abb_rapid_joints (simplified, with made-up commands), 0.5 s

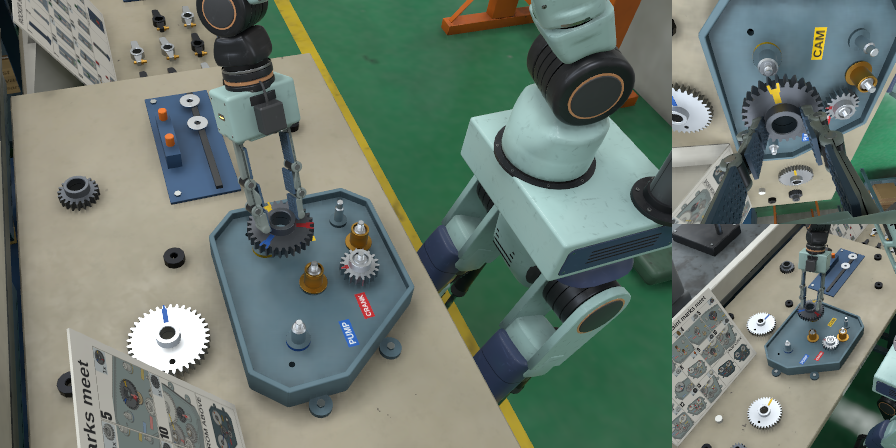R joints 10 26 -12 113 29 59 -143, 427 -38 143, -9 39 -92, -97 -23 -1, 41. Torso joints 405. Base. Camera 605 551 828, -27 -60 -75, -94 34 7
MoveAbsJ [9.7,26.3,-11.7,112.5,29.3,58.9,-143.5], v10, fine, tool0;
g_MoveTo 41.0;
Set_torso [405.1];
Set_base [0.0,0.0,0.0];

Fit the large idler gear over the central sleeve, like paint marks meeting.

MoveAbsJ [4.5,25.4,-9.0,115.8,25.8,58.9,-150.9], v150, fine, tool0;
g_MoveTo 28.1;
